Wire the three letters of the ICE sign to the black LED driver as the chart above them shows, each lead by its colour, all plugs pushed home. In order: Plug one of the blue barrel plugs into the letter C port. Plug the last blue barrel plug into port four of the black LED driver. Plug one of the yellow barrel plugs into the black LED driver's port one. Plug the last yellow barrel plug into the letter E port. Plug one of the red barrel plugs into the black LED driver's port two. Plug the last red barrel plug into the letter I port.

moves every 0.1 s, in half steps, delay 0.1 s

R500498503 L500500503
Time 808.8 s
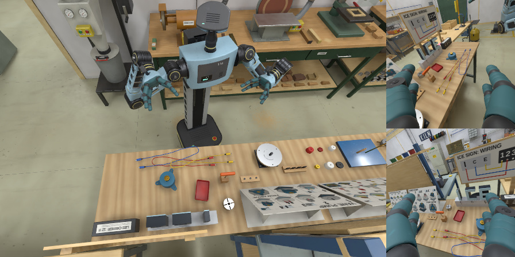C559 R469642371544523413412531464112t519434631i519566631m481566631r481434631e416700419 L580671407425531442446522581111t519566631i519434631m481434631r481566631e631720476

R500494503 L500496503
R500486503e500486500 L500486503e500486500
R500472503e500474500 L500470503e500472500
R500456503e500458500 L500454503e500456500
R500440503e498442499 L500440503e502444497
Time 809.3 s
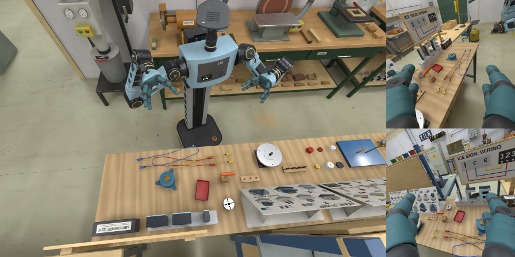C559 R469637371544523413412531464112t519434631i519566631m481566631r481434631e416696419 L580666407425532442446521581111t519566631i519434631m481434631r481566631e631716476

R500430503e496430499 L500432503e505436494
R500432503e496432499 L500434503e504436495
R500438503e498440499 L500440503e501442498
R499442504e500444500 L500444503e500444500
R499444504e500446500 L500444503e500446500
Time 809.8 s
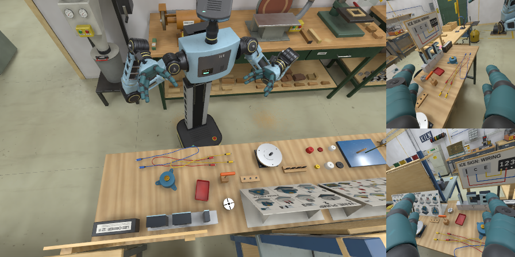C559 R469624371544523413412531464112t519434631i519566631m481566631r481434631e416683419 L580654407425532442446521581111t519566631i519434631m481434631r481566631e632704475

R500444503e500446500 L500444503e500446500
R500444503e500446500 L500444503e500446500
R500446503e500448500 L500446503e499446502
R500446503e500446500 L500446503e499446502
R502444504e500446500 L500444503e500446500
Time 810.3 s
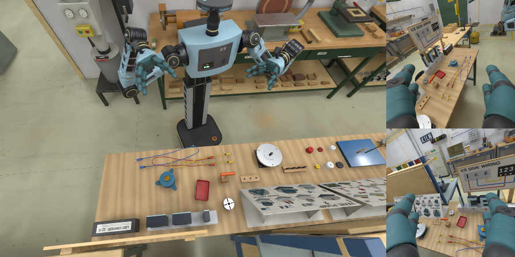C559 R469614371544524413412531464112t519434631i519566631m481566631r481434631e416672419 L580644407425532442446521581111t519566631i519434631m481434631r481566631e632693475

R502444504e500444500 L500444503e500444500
R500446503e502448501 L500446503e499448502
R500456503e506460502 L500456503e494454508
R499470504e506474502 L500470503e494468508
hold
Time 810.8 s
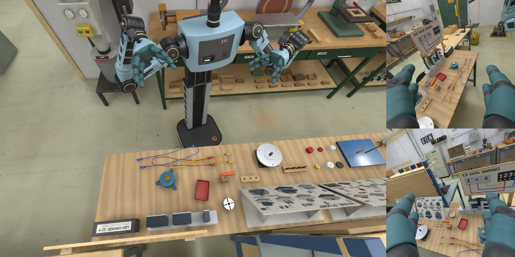C559 R469604371544523413412531464112t519434631i519566631m481566631r481434631e416662419 L580634407425532442446522581111t519566631i519434631m481434631r481566631e631683476

hold
hold
hold
B501498502
R500498503 B503490509
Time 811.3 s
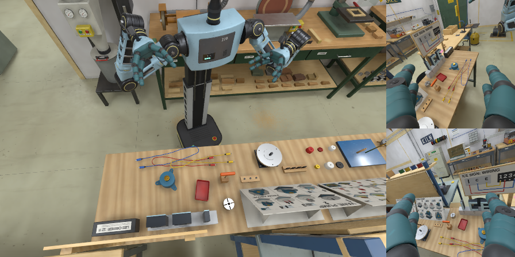C559 R469604371544523413412531464112t519434631i519566631m481566631r481434631e416662419 L580633407425531442446522581111t519566631i519434631m481434631r481566631e631682476

B505479519
B508468529
B511459538
B514452546
B517446551
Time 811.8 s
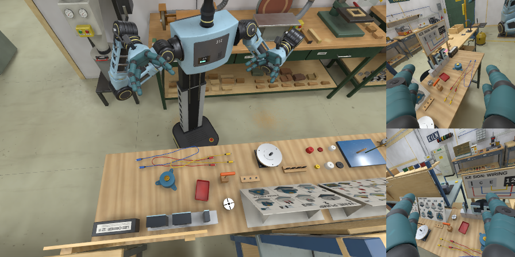C559 R468604355553523419417531454112t519434631i519566631m481566631r481434631e411662397 L574633403432531434437522575111t519566631i519434631m481434631r481566631e617682477

B518442554
B518440556
B518441556
B517444553
B515449548
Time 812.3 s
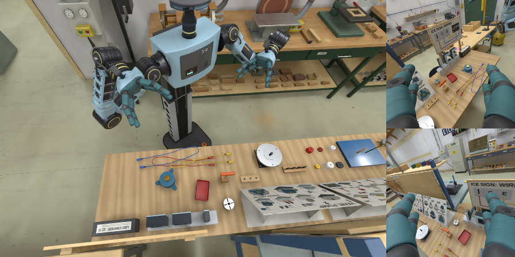C559 R470604325568523431427531439112t519434631i519566631m481566631r481434631e406662356 L565633393446532422424522561111t519566631i519434631m481434631r481566631e593682476

L502500507 B513455542
B510463534
B507473525
B504485515
hold
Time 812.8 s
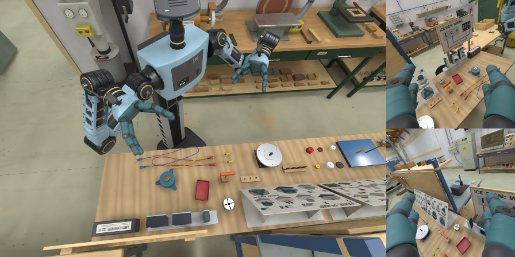C559 R474604309576524439435532431112t519434631i519566631m481566631r481434631e407661332 L561633388456532416417522552111t519566631i519434631m481434631r481566631e579682473

hold
hold
hold
hold
hold
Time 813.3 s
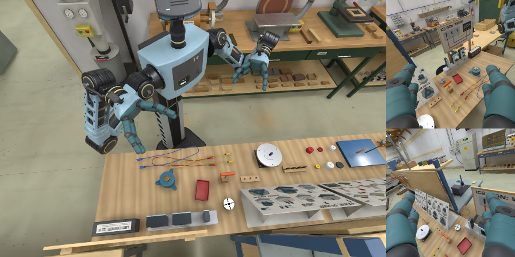C559 R475604310576523439435531431112t519434631i519566631m481566631r481434631e408662333 L561633389456532416417522552111t519566631i519434631m481434631r481566631e579682473

hold
hold
hold
hold
hold
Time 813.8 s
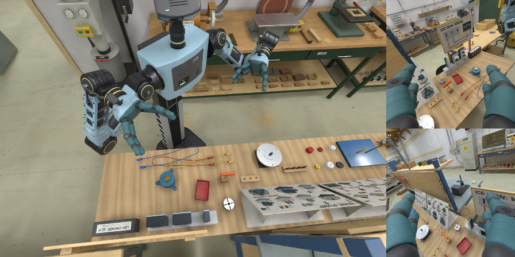C559 R475604310576523439435531431112t519434631i519566631m481566631r481434631e408662333 L561633389456532416417522552111t519566631i519434631m481434631r481566631e579682473

hold
hold
hold
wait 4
R492518504506500509500t500509500i500491500m500491500r500509500 L509506514500496500500
R484540508512502521500t500512500i500488500m500488500r500512500 L521516528500492500500
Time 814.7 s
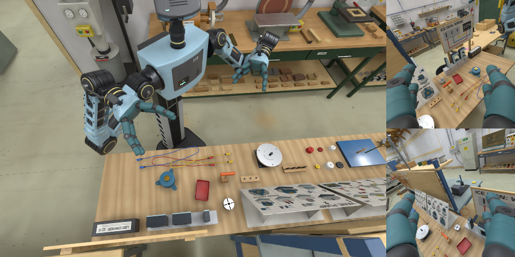C559 R474605310575526439434531431106t519439632i519562632m481562632r481438632e408662333 L562634389456532416417521551111t519566631i519434631m481434631r481566631e579682473

R475572514522504541500t500511500i500489500m500489500r500511500 L540530553500484500500
R467598518528506559500t500511499i500490499m500490499r500510499e473476510 L554542571500480500500
R460614520532508574500t500511499i500489499m500489499r500511499e457460518 L566552585500474500500
R460618520533506582500t500511494i500489496m500489496r500511496e448446523 L573558593500472500500
R460614520532500587500t500514486i500488489m500488489r500512489e448436523 L577560593501472498500
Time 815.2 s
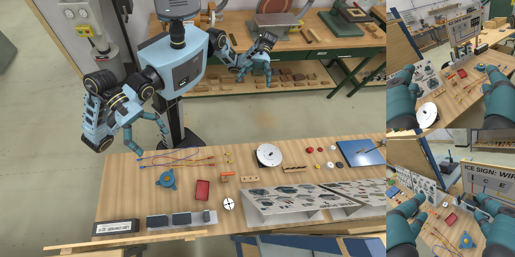C559 R468624313556561444423515438074t519456630i519546630m481546630r481454630e402658335 L573642402468531410411522539111t519566631i519434631m481434631r481566631e567690484

R463610520535492586500t500516482i500482482m500482482r500518482e445426526 L579562595503472500500
R466606519543482580500t500513486i500485484m500485484r500515484e452422527 L579562595503470500500
R468602519552476574500t500509491i500489488m500489488r500511488e458420523 L578562596503470500500
R466604522558468566500t500508495i500492492m500492492r500508492e469428522 L578562596503470500500
R463608522559464557500t500501500i500499500m500499500r500501500e480448517 L579562595503470500500
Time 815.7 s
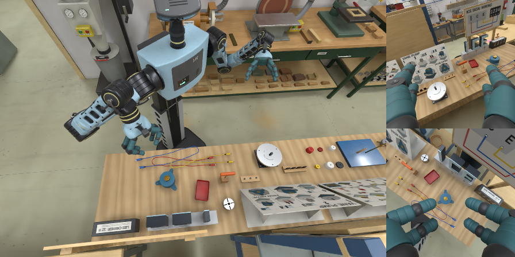C559 R460647317517595473429493429035t519475610i519526611m481526611r481474611e393643341 L589654420487531406405521521111t519566631i519434631m481434631r481566631e551696490

R457620528550458543500t500504498i500493497m500493497r500507497e477496530 L579562595503470500500
R449630532538456529500t500503499i500497498m500497498r500503498e474542548 L577562593503470500500
R444640535525454514500t500502499i500499498m500499498r500501498 L571558589500472500500
R440646537516454505500t500502499i500496498m500496498r500504498 L564552581500474500500
R438648539516452499500t500501500i500499500m500499500r500501500e465574619 L551540566500480500500
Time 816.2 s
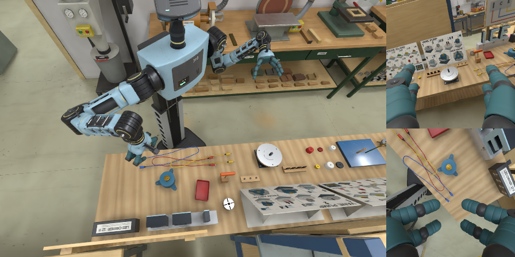C559 R449677324500600503458503409027t519479609i519522609m481522609r481478609e387649352 L606667440507531405402521500111t519566631i519434631m481434631r481566631e543697492

R438648539515452494500e475574629 L538530549501484498500
R438646539510454487500e488572646 L524518528
R438648536502456481500e502572667
R436648535488458483500e526576685
R436648535477460490500t500499500e554576691
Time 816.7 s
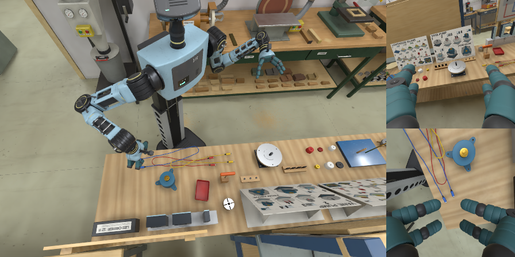C559 R438705330508599508486509401026t519480609i519521609m481521609r481479609e384664382 L610670444512531406403522495111t519566631i519434631m481434631r481566631e542697493

R438648536468462503500e579570687 L499500502
R442646534464464515500e597558673
R448640529470470523500e603552635
R455626524482476524500e597548593
R468602516496482519500e583548553
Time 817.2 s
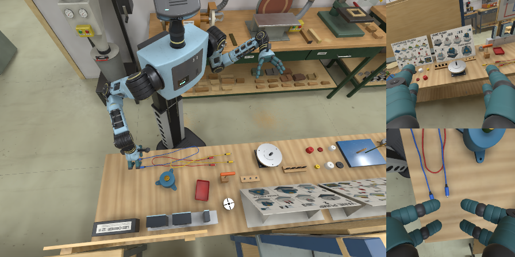C559 R426734336501599490510490401027t519479609i519521609m481521609r481479609e402676414 L610670445512531406403522495111t519566631i519434631m481434631r481566631e542697493

R477576510502488514500e564540525
R489546504e540528510
hold
hold
hold
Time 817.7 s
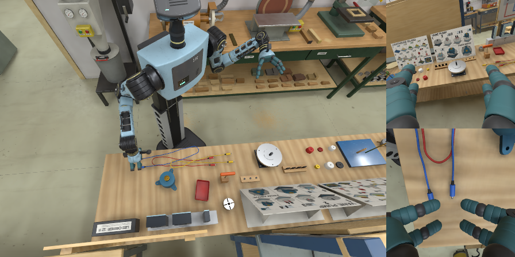C559 R423744338496599491515491402027t519479609i519521609m481521609r481479609e410682417 L610670444512531406403522495111t519566631i519434631m481434631r481566631e542697493

R498500499
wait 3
R498500499
hold
hold
R508510496501500498500
R522522494505500496500
R536540492510502493500
R542552491514504491500
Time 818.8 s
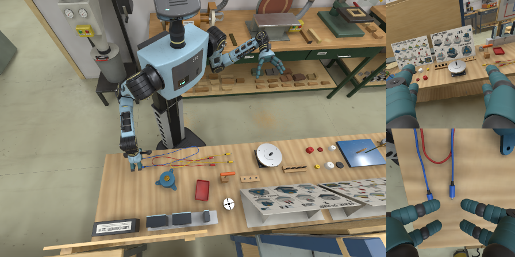C559 R426747337497600493515493401027t519479609i519521609m481521609r481479609e411684415 L610670445512531406403522495111t519566631i519434631m481434631r481566631e542697493

R538558493514504488500
R529556494512502491500
R517548498
R508536499
R503522500501500498500
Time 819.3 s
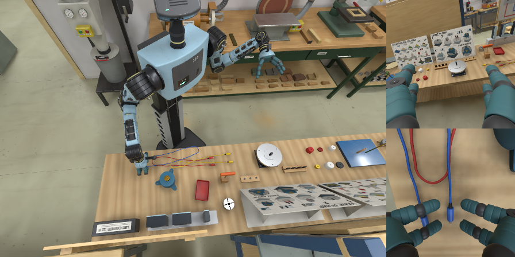C559 R431757336502600500513500401027t519479609i519521609m481521609r481479609e414689409 L610670444512531406403522495111t519566631i519434631m481434631r481566631e542697493

R500510500
hold
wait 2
R500502500
R500506500
R500508500
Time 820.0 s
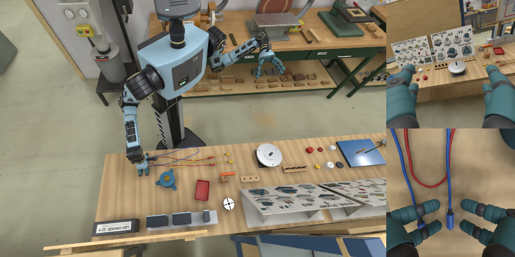C559 R432759336503600500513500401027t519479609i519521609m481521609r481479609e414689409 L610670444512531406403522495111t519566631i519434631m481434631r481566631e542697493

R497508500
R497508500
R498508499
R500510500
R500510500
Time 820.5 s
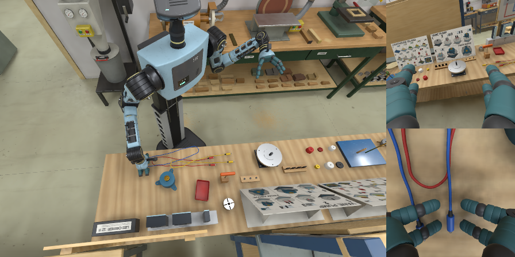C559 R431760336503600500513500401027t519479609i519521609m481521609r481479609e414689409 L610670444512531406403522495111t519566631i519434631m481434631r481566631e542697493

R500508500
R500508500
R500508500
R500508500
R500500500
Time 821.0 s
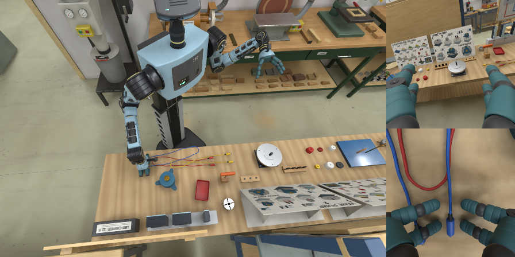C559 R432762336502600500513500401027t519479609i519521609m481521609r481479609e414690408 L610670445512531406403522495111t519566631i519434631m481434631r481566631e542697493

R498500499
hold
R498500499
hold
Rm500500501r500501501
Rt500501500i500499500m500499500r500501500
Rt500505500i500495500m500495500r500505500
R498502499r500505500
R498504499t500505500i500495500m500495500r500505500
Rt500505500i500495500m500495500r500505500
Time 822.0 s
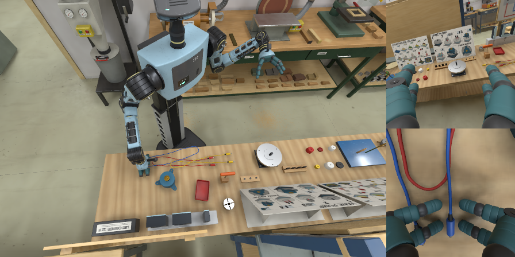C559 R432762336503600500513500401018t519483609i519517609m481517609r481483609e414690408 L610670444512531406403522495111t519566631i519434631m481434631r481566631e542697493

R500502500t500505500i500495500m500495500r500505500
Rt500505500i500495500m500496500r500505500
Rt500505500i500495500m500496501r500504501
Rt500505500i500495500m500501500r500499500
Rt500505500i500495500m500501500
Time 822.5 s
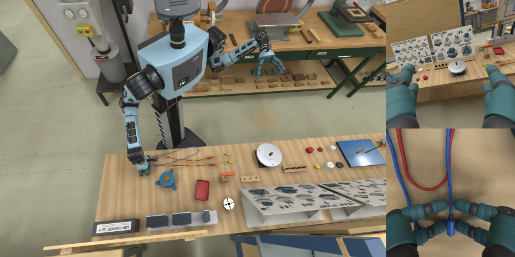C559 R432762336502600500513500401004t519490609i519511609m481513609r481488609e414690408 L610670445512531406403522495111t519566631i519434631m481434631r481566631e542697493

Rt500505500i500495500
Rt500505500i500495500
Ri500497499
Rt500505496i500492494m500492496r500508496
Rt500509491i500485487m500485490r500515490
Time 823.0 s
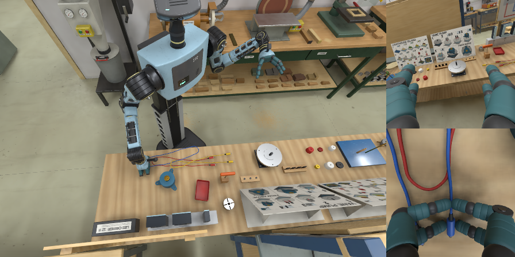C559 R432762336503600500513500401000t519494611i519508610m481514609r481486609e414690408 L610670445512531406403522495111t519566631i519434631m481434631r481566631e542697493

Rt500512488i500481482m500482485r500518485
Rr500516486
Ri500483484m500484487r500516487
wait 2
R498482499t500511491
R501460498
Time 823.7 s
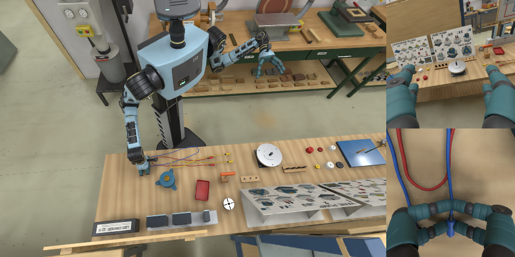C559 R432761336503600500513500401000t519495608i519506609m481511608r481490607e414690409 L610670444512531406403522495111t519566631i519434631m481434631r481566631e542697493

R510428500496490502500
R526402499492478504500
R554394498488462506500
R581398496489452504500
R606416492495442504500
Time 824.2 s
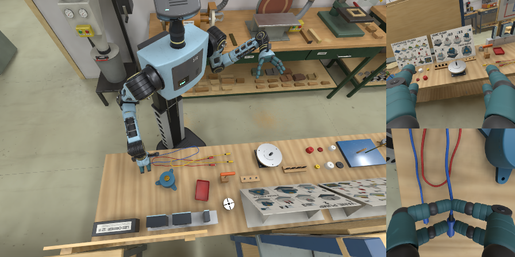C559 R441742336500600494533494406000t519495608i519506609m481511608r481490607e411687409 L610670445512531406403522495111t519566631i519434631m481434631r481566631e542697493

R620430487502436501500
R623446483500432503500
R618458476494432501500
R607472468480436497500
R591486459468440493500
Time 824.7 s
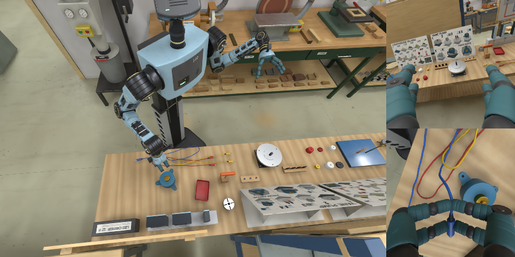C559 R462733332501600491568493427000t519496608i519506609m481511608r481490607e410692391 L610670444512531406403522495111t519566631i519434631m481434631r481566631e542697493

R573498453457448490500
R561508443453452490500
R557516428462448494500
R559522412476442502500
R560528400495438514500
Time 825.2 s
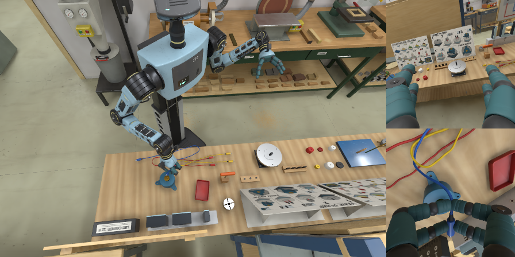C559 R477735317513594468590476464000t519496608i519506609m481511608r481490607e408692381 L610670445512531406403522495111t519566631i519434631m481434631r481566631e542697493

R557532395512438521500
R552536394525442526500
R545540396534446525500
R538548403536454522500
R529554414534460518500
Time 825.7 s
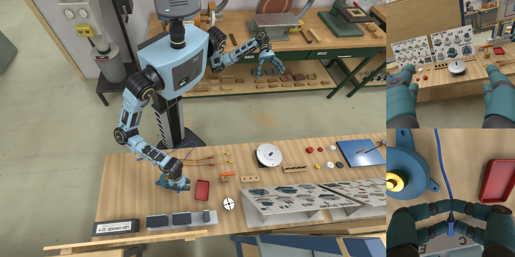C559 R486743299506599487600494496000t519496608i519506608m481511608r481490607e423692352 L610670444512531406403522495111t519566631i519434631m481434631r481566631e542697493

R519552434525472514500
R510544457516482509500
R502528477508490503500
hold
hold
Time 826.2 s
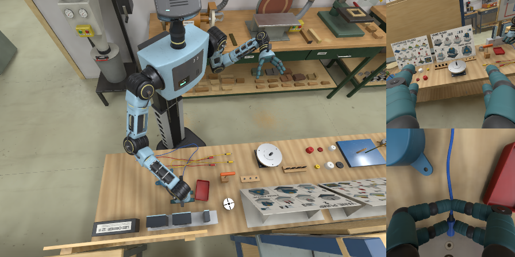C559 R489752290500600501600500509000t519496608i519506608m481511608r481490607e434690343 L610670444512531406403522495111t519566631i519434631m481434631r481566631e542697493

hold
hold
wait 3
R499498504
hold
hold
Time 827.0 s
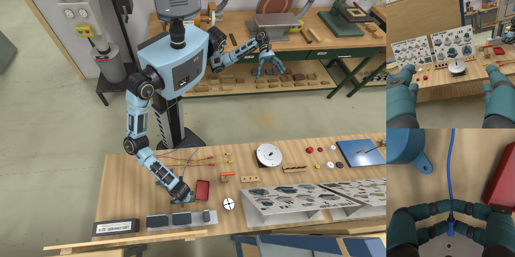C559 R489752290500600500600500509000t519496608i519506608m481511608r481490607e434690343 L610670444512531406403522495111t519566631i519434631m481434631r481566631e542697493

R499500502
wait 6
R494502495500498500500
R490506490500496500500
R492506481
R496504475
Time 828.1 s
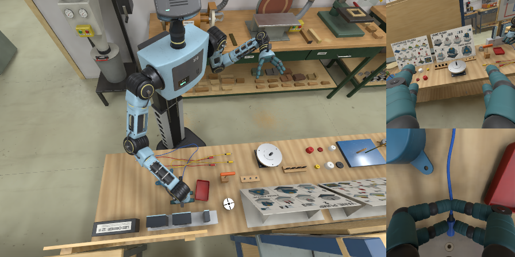C559 R488752289500600500599500510000t519496608i519506608m481511608r481490607e434690342 L610670444512531406403522495111t519566631i519434631m481434631r481566631e542697493

R500502470
R502500471
R501498476
R502498481
R499498484
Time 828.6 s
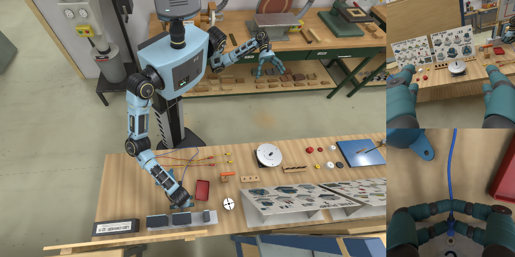C559 R489753283500600501599500511000t519496608i519506608m481511608r481490607e438688339 L610670444512531406403522495111t519566631i519434631m481434631r481566631e542697493

R500498487
R499498484
R499500484
R499500482
R500500480
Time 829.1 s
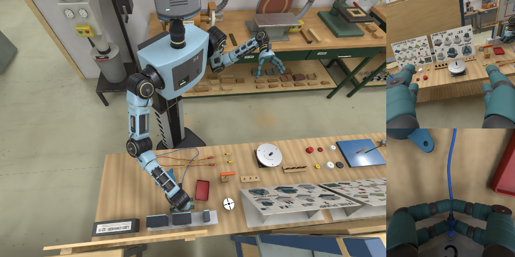C559 R489753281500600500599500511000t519496608i519506608m481511608r481490607e440687338 L610670445512531406403522495111t519566631i519434631m481434631r481566631e542697493

R500500477
R500500477
hold
hold
hold
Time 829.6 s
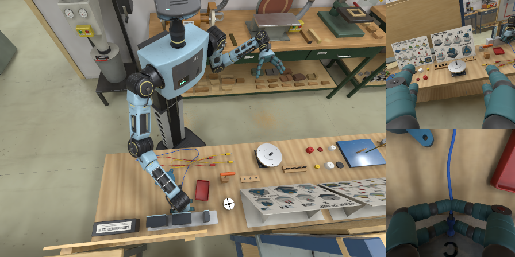C559 R489753279500600500599500511000t519496608i519506608m481511608r481490607e441687337 L610670445512531406403522495111t519566631i519434631m481434631r481566631e542697493

R499500484500500500500
hold
hold
R498500496
R496500505
R498500506
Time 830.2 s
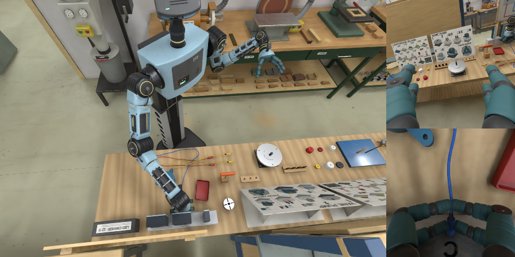C559 R489753280500600499599500511000t519496608i519506608m481511608r481490607e440687338 L610670445512531406403522495111t519566631i519434631m481434631r481566631e542697493

hold
hold
hold
Rt500510491i500484486r500515488
Rt500504495i500490491m500490492r500510492
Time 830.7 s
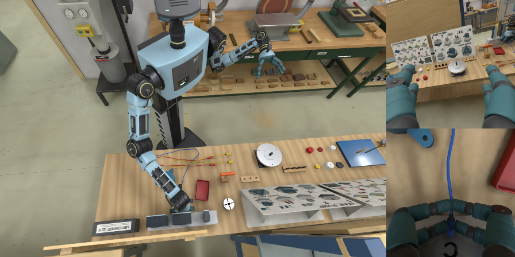C559 R489753280500600500599500511000t519496608i519506608m481511608r481490607e440687338 L610670444512531406403522495111t519566631i519434631m481434631r481566631e542697493

Rt500493499i500504498m500501498r500499499
Rt500487500i500514500m500509501r500490501
Rt500488501i500516502m500510502r500489502
Rt500489502i500515502m500510502r500489502
Rt500494501i500507501m500505501r500495501
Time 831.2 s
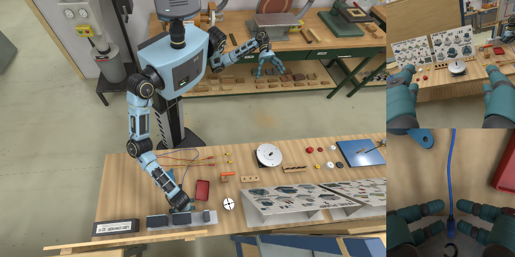C559 R489753280500600500599500511024t519481609i519521609m481521609r481479609e440687338 L610670444512531406403522495111t519566631i519434631m481434631r481566631e542697493

Ri500502500m500501500r500499500
R497496500i500499500
R496478505
R492458511497502498500
R471440536485514494500e428512536
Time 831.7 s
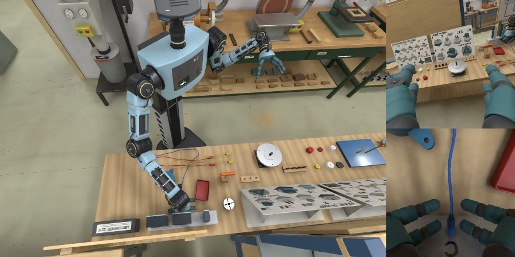C559 R488750280500600499599500511026t519479609i519521609m481521609r481479609e438687338 L610670444512531406403522495111t519566631i519434631m481434631r481566631e542697493

R446432565471528488500e382518574
R417438590456542482500e347518617
R399448607450552477500e339508654
R389458611452562474500e358496681
R383466612464570475500e390484693
